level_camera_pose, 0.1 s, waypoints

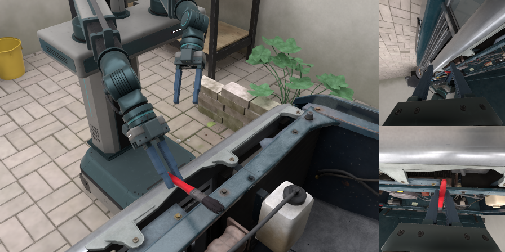R -32 563 522, 47 66 -59, 78 0 62, 13. L -9 550 814, -10 60 -79, 95 -18 -26, 44. Camera 1497, 0 62 78, 100 0 0
R492641381547566441578500562013 L498637453490560421595482474044

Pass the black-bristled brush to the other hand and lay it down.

R492637381547566441578500562000 L498634453490562422595482474044
